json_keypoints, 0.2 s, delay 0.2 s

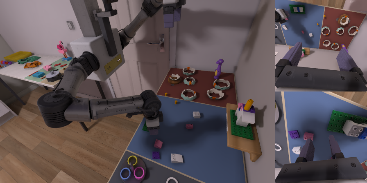R 514 -342 74, 0 1 -100, -46 89 0, 42. L 523 -46 467, 0 0 -100, 5 100 0, 94. Base. Camera 681 -679 601, -42 66 -62, 89 43 -15
{"right": {"points": [513.0, -342.6, 193.8, 527.8, -369.2, 73.7, 499.3, -314.5, 73.9]}, "left": {"points": [523.8, -45.7, 587.0, 525.9, 11.2, 466.9, 520.8, -102.7, 467.0]}, "base": [0.0, 0.0, 0.000]}

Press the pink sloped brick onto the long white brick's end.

{"right": {"points": [530.9, -377.3, 168.8, 533.6, -408.6, 48.9, 529.0, -347.1, 48.6]}, "left": {"points": [523.8, -45.8, 586.8, 525.9, 11.1, 466.7, 520.7, -102.8, 466.9]}, "base": [-0.1, 0.0, 0.000]}
